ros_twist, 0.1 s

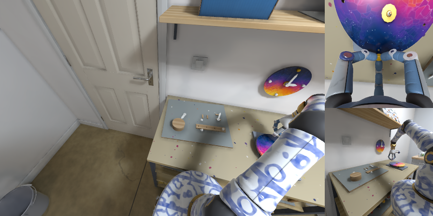R 523 -364 74, -1 1 -100, 34 94 1, 9, tips 0 -13 132, 11 7 132, -11 6 132. Base. Camera 17 170 685, 65 17 -74, 25 -97 0

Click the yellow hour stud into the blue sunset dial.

twist: {linear: {x: -0.007, y: 0.002, z: -0.011}, angular: {x: 0.00, y: 0.00, z: 0.00}}
gripper: {position: 0.000}
thumb: {thumb_x: 0.000, thumb_y: -0.020, thumb_z: 0.020}
index: {index_x: 0.030, index_y: 0.010, index_z: 0.030}
middle: {middle_x: -0.020, middle_y: 0.019, middle_z: 0.030}
cmd_vel: {linear: {x: 0.000, y: 0.000}, angular: {z: 0.00}}
